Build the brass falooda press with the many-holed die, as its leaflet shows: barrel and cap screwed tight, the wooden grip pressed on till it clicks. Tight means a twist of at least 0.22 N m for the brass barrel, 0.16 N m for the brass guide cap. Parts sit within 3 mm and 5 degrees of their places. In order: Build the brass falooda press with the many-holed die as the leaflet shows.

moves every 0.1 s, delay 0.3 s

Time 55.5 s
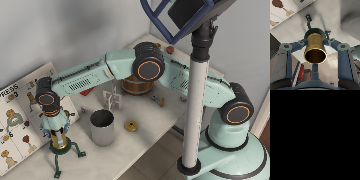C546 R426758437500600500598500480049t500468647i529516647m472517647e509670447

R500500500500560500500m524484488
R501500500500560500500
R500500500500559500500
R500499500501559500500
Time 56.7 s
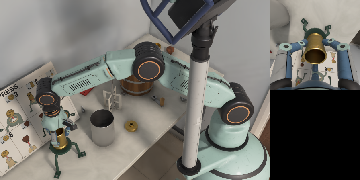C546 R426759437500600500405500470046t500469646i527515646m474516646e509670447

R500499500501560500500
R500499500501559500500
R500499500500559501500
R500499500500559501500
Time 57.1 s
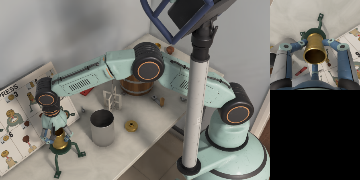C546 R426759437500600500417501556046t500469646i527516646m473515646e509670447

R500499501500561500500
R500499500500556500500
R500499500500534500500
R500499500500512500500
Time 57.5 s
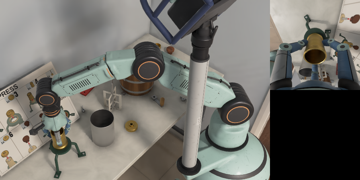C546 R426759437500600500493500600046t500469646i526516646m473515646e509670447

hold
hold
hold
hold
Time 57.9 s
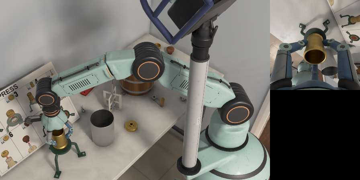C546 R426759437500600500534500594046t500469646i526516646m473515646e509670447

hold
R500498500i477487489m525485488
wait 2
Rt500510497i488493496m513492495
R501498500500499500500t500499500i499500500m500499500
Rt500498500i502501500m498501500
R500499500500495500500t500496500i503502500m497502500
R500500500500477500500t500496500i503502500m497502500
R500500500500457500500
R500500500500447500500i502501500m498502500
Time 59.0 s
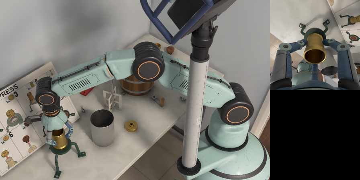C546 R426758437500600500532500595050t500467647i528517647m471516647e509670447

R501500500500445500500i502500500
R501501500500445500500i502500500
R500500500500445499500
R500500500500446499500t500499500
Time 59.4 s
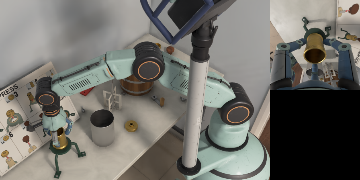C546 R426758437500600500470500595057t500463647i531519647m468518647e509670447

R500500500500446500500
R500500500500446500500
R500500500500445500500
R500501500500445500500
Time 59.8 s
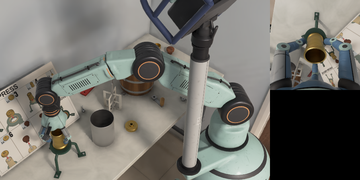C546 R427758437500600500410500543058t500463647i532519647m468519647e509670447

R500500500500446499500
R500500500500446499500
R500500500500445500500
R500500500500445500500
